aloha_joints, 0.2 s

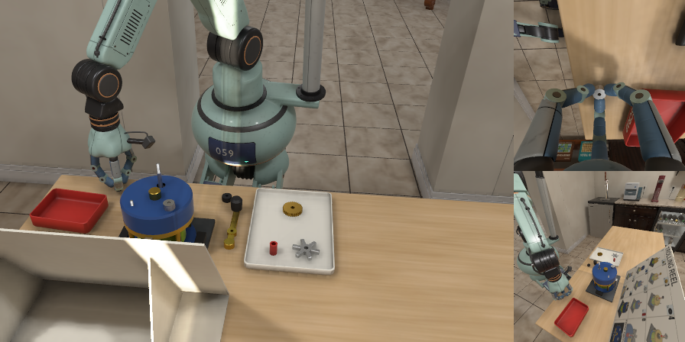R joints 22 19 110 6 41 -1, 403 -168 20, 0 0 -100, 91 -42 0, 15, tips 0 -16 146, 13 9 146, -12 7 146. Torso joints 158. Base. Camera 1197 334 661, -80 -18 -57, -22 98 0
[0.379, 0.338, 1.915, 0.105, 0.710, -0.017, 0.10, 0.000, -0.016, 0.146, 0.013, 0.009, 0.146, -0.012, 0.007, 0.146, 0.158, 0.000, 0.000, 0.000]

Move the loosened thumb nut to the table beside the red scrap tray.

[0.376, 0.346, 1.920, 0.106, 0.695, -0.020, 0.00, 0.000, -0.007, 0.142, 0.000, 0.001, 0.139, 0.000, 0.001, 0.139, 0.158, 0.000, 0.000, 0.000]
